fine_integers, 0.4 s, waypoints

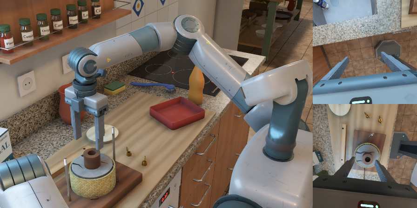R 606 5 1118, 1 0 -100, -100 9 -1, 80. L 328 475 1152, 0 0 -100, 0 -100 0, 128. Base. Camera -48 758 1779, 43 -77 -48, -87 -50 2
60559,519,111776,-21180,23068,-153,8010,32800,47510,115197,31389,8,-29,12800,0,0,0

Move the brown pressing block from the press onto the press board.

59236,931,105467,-21234,23144,-14,8010,32846,47507,115196,31404,9,-13,12800,3,9,2
